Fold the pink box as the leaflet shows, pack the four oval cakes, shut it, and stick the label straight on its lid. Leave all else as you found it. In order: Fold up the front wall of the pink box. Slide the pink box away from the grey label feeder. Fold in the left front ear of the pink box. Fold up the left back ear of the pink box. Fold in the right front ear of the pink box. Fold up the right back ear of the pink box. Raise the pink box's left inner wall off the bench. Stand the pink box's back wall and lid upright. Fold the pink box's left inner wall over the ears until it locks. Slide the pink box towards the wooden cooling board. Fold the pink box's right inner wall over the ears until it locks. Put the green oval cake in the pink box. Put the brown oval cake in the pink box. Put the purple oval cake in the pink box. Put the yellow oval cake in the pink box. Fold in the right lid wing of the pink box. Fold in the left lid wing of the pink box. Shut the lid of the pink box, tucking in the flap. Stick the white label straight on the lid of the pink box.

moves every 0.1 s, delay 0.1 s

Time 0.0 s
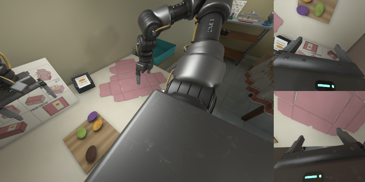C549 R513605369500600500555500583110e570511369 L407584304500600500444500417110e423489241 E444549

hold
E509501
E532504
E565507
E598511
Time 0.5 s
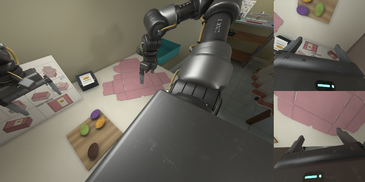C550 R529605368500600500565500576110e585511361 L415584314500600500435500424110e424489250 E451550

E623514
E635515
E633515
E616513
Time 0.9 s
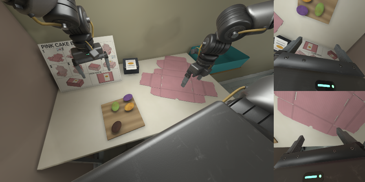C553 R595604335500600500595500531110e639510300 L470583350500600500405500469110e444488290 E482554

E587510
E552506
hold
hold
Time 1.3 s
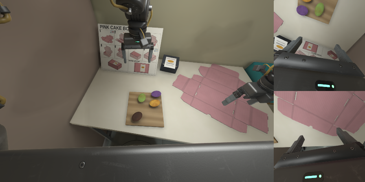C555 R621603304500600500600500502110e652509258 L506582355500600500400500498110e463488306 E499556

hold
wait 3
R500499500 L500499500
R500496500e500496500 L500496500e500496500
R500490500e500490500 L500490500e500490500
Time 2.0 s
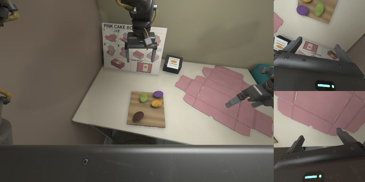C555 R621603303500600500600500501110e652509256 L507582355500600500400500499110e464487306 E500556

R500484500e500484500 L499484500e500484500
R499478499e500480499 L499479499e500480499
R499473499e499476498 L499474499e499477498
R500474500e499476498 L500473500e500477498
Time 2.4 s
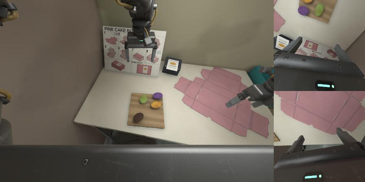C555 R621602303500600500600500501110e652507255 L507581355500600500400500499110e464486306 E500556

R500479500e500479500 L500478500e500479500
R500481500e500480501 L500481500e500480501
R500480500e500479501 L500480500e500479500
R500479500e500479500 L500478500e500478500
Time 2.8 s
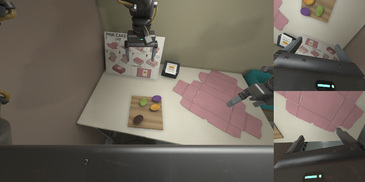C555 R621602303500600500600500501110e652507255 L507581355500600500400500499110e464486306 E500556

R499478499e500479500 L499478499e500478500
R499478499e500479500 L499479499e500479500
R500479500e500479500 L500479500e500479500
R500479501e500479500 L500479501e500479500
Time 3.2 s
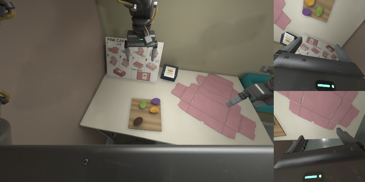C555 R621601303500600500600500501110e652507256 L507580355500600500400500499110e464486306 E500556

R500480500e500479501 L500480500e500480501
R500480500e500479500 L500480500e500479500
R500479499e500479500 L500480500e500479500
R500480500e501480501 L499480500e500479501
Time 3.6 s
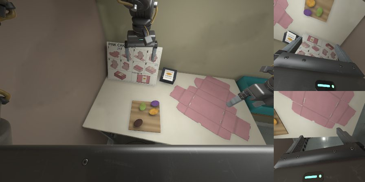C555 R621602303500600500600500501110e652507255 L507581355500600500400500499110e464486306 E500556

R499485500e502483503 L499485499e500481503
R500491500e501489502 L501484504e499485500
R502497499 L501500499500500500500
hold
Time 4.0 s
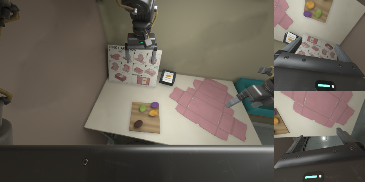C555 R621603303500600500600500501110e653509256 L507583354499600498400499500110e465488306 E500556

hold
hold
hold
hold
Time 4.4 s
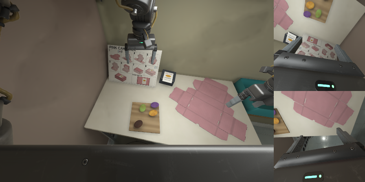C555 R621602303500600500600500501110e652509256 L507583353499600499400499500110e464488306 E500556

hold
hold
hold
hold
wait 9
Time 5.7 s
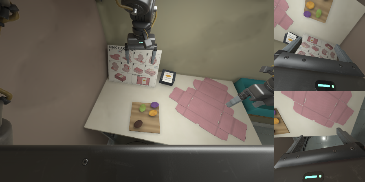C555 R621602303500600500600500501110e652509256 L507583353499600499400499500110e464488306 E500556

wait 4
E495499
E475497
E445494
E411490
E384487
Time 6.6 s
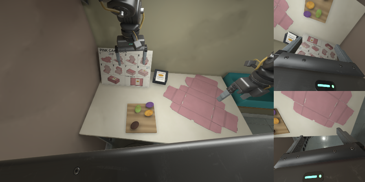C554 R606602324500600500598500520110e646509283 L484583352500600498402499481110e451488297 E489554

E369486
E368486
E383488
E412491
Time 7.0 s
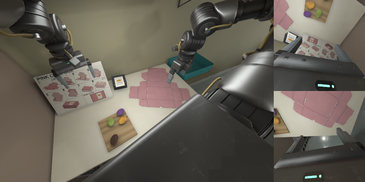C551 R544603364500600500573500569110e599510350 L425584323500600498427499432110e426489259 E457551

E449495
hold
hold
hold
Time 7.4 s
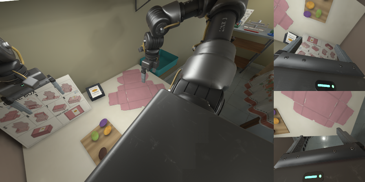C550 R520603369500600500560500580110e577510365 L411585308501600498440499420110e423489245 E447550

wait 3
E503498
E521488
E551472
E583455
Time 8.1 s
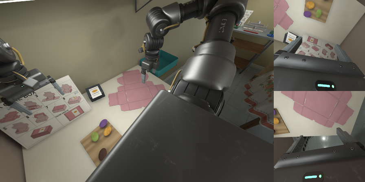C548 R526604368500600500563500578110e582511361 L414585311501600498436499423110e424490248 E450548

E603445
E605444
E586454
E553471
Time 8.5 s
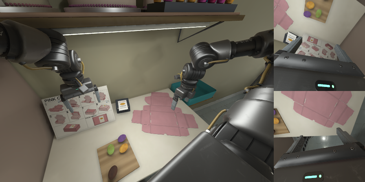C535 R579608345500600500589500545110e628514316 L454589338500600498410499455110e437494277 E474536

hold
hold
hold
hold
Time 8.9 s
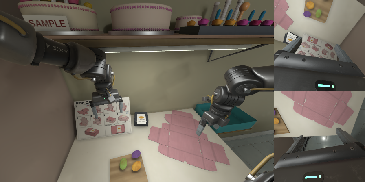C531 R593609333500600500594500533110e638516299 L468590343500600498405499468110e443495285 E481531

hold
hold
L502516494
L504532489500499500500
L507544488500494500500e491522518
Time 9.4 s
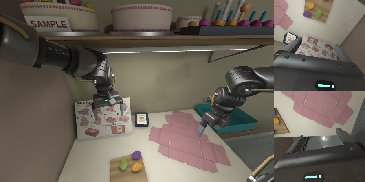C531 R593609333500600500594500533110e637516299 L469597341500600498406499467110e443497287 E481531

L509547492500487500500e487532524
L513551495500478500500e490541528
L517552500500472500500e493550529
L519554502500469500500e496558529
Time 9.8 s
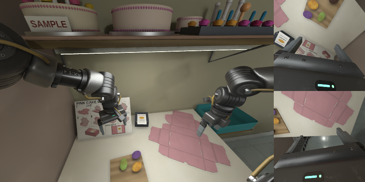C531 R593609333500600500594500533110e638516298 L474618339500600498419499441110e439514298 E481531

L519553503500468500500e499561525
L519551502501468500500e503559520
L517547502501469500500
L515543503501469500500e509549510
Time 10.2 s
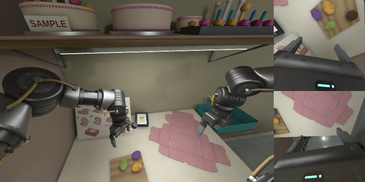C531 R593609333500600500594500533110e638516298 L482639340501600499454499411110e440538307 E481531

L513537502500471500500e506547507
L508523501500481500500e505528503
Le501510501
hold
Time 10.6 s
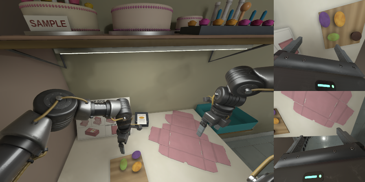C531 R593609333500600500594500533110e637516298 L486650341501600499481499402110e442551308 E481531

hold
hold
hold
B500500499
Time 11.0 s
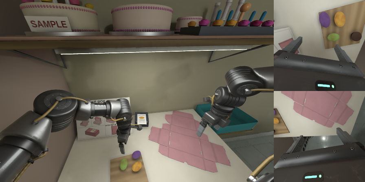C531 R593609333500600500594500533110e638516298 L486650341501600499481499402110e442551309 E481531

B500500494
B499500488
B499500481
B498500476
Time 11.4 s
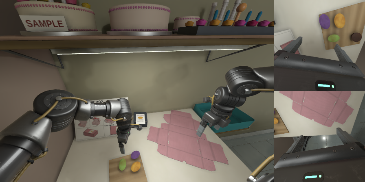C531 R593609333500600500594500533110e638516298 L486650341501600499481499402110e442551309 E481531

R501500499 B498500469
R501500499 L501500500 B497500464
B497500458
L501500499 B497500453
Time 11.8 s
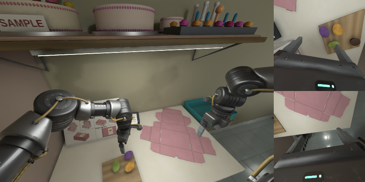C531 R593609333500600500594500533110e638516298 L486650341501600499481499402110e442551308 E481531

B497500448
R501500499 B496500443
B496500439
B496500435
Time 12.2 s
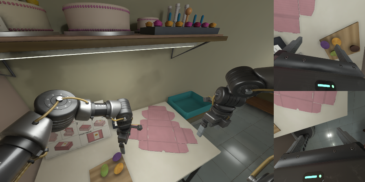C531 R593609333500600500594500533110e638516298 L486650341501600499481499402110e442551308 E481531

B495500431
L500499500 B495500426
B495500424
B495500422
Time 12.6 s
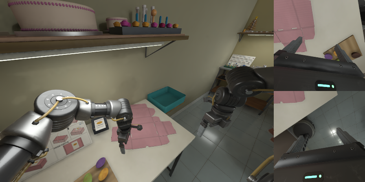C531 R593609333500600500594500533110e638516298 L486650341501600499481499402110e442551309 E481531

B494500419
L500500499 B494500418
L500500499 B494500417
B494500416
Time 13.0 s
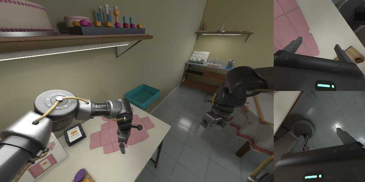C531 R593609333500600500594500533110e638516298 L486650341501600499481499402110e442551308 E481531

B494500414
B494500415
B494500415
B494500416
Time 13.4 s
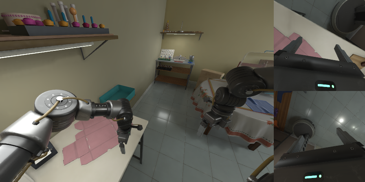C531 R593609333500600500594500533110e638516298 L486650341501600499481499402110e442551308 E481531

B495501417
B495501419
B494500422
B494500425
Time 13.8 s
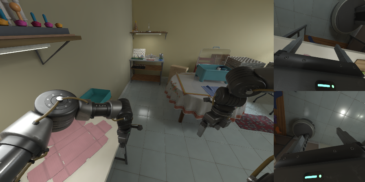C531 R593609333500600500594500533110e638516298 L486650341501600499481499402110e442551308 E481531

B495500427
B496500431
B496500437
B495500441
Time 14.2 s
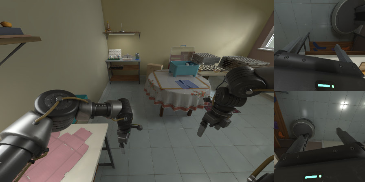C531 R593609333500600500594500533110e638516298 L486650341501600499481499402110e442551309 E481531

B496500445
B496500450
B497500455
L498500500 B497500461
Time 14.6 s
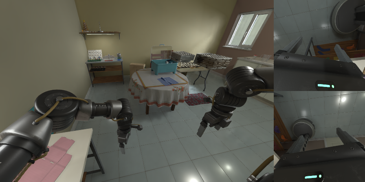C531 R593609333500600500594500533110e638516298 L486650341501600499481499402110e442551309 E481531

R498500501 B498500467
B498500473
B498500478
B499500485
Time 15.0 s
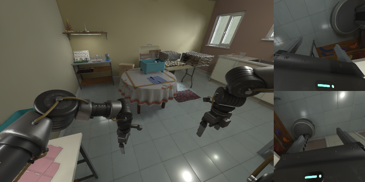C531 R593609333500600500594500533110e638516298 L486650341501600499481499402110e442551308 E481531

L499500499 B499500491
L499500500
hold
R499499500
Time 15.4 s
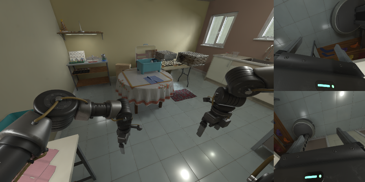C531 R593609333500600500594500533110e638516298 L486650341501600499481499402110e442551309 E481531

hold
hold
hold
B503500499
B510500498
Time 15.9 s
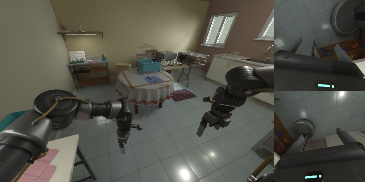C531 R593609333500600500594500533110e637516299 L486650341501600499481499402110e442551309 E481531

B519500496
B529500495
B538500493
B547500491
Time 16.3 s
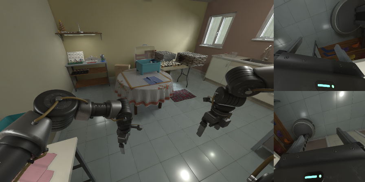C531 R593609333500600500594500533110e637516301 L486649342501600499481500402110e441551312 E481531

B553500489
B558499488
B563499486
B566499487
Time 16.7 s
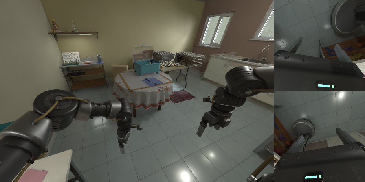C531 R593609333500600500594500533110e637516301 L486650341501600499481499402110e441551313 E481531

B568499487
B568499486
B567499486
B563499487
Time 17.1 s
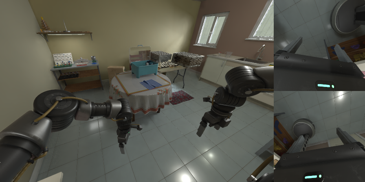C531 R593609333500600500594500533110e637516300 L486650341501600499481499402110e441551312 E481531

B560499488
B554500489
B548500490
B540500491
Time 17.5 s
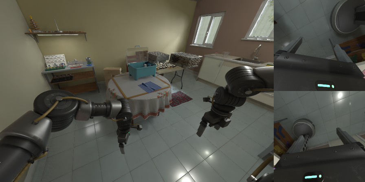C531 R593609333500600500594500533110e637516299 L486650341501600499481499402110e441551310 E481531

B532500492
B522500494
B513500496
B505500500
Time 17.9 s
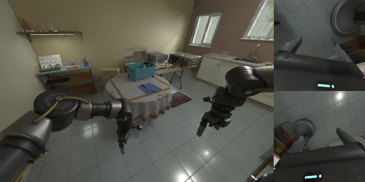C531 R593609333500600500594500533110e638516298 L486650341501600499481499402110e442551308 E481531

B500500505
B499500511
B500500518
B500500525
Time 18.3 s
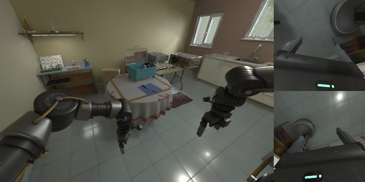C531 R593609333500600500594500533110e637516300 L486650341501600499481499402110e441551309 E481531

R498500502 L498501501 B500500532
B500500538
B500500543
B500500548
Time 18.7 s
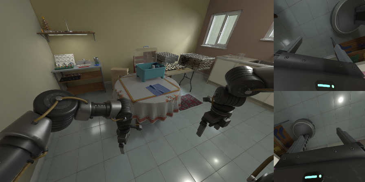C531 R593609333500600500594500533110e636516300 L486650341501600499481499402110e440551307 E481531

R499500500 B500500555
L499500500 B500500560
B500500564
B500500568
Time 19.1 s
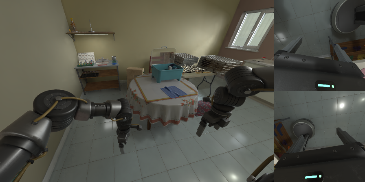C531 R593609333500600500594500533110e635516302 L485650341501600499481499402110e439551307 E481531

B500500572
R499499499 B500500575
L499500500 B500500578
B500500580
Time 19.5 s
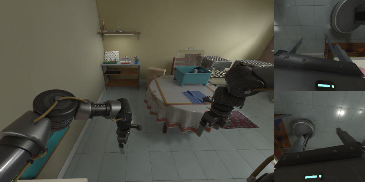C531 R593609333500600500594500533110e635516303 L485650341501600499481499402110e438551307 E481531

B500500582
B500500584
B500500585
B500500584
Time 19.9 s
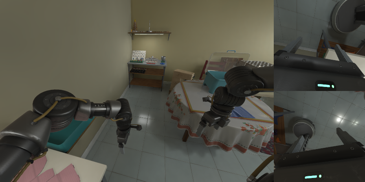C531 R593609333500600500594500533110e635516303 L485650341501600499481499402110e438551306 E481531

L500499499 B500500585
B500500583
B500500581
B500500580
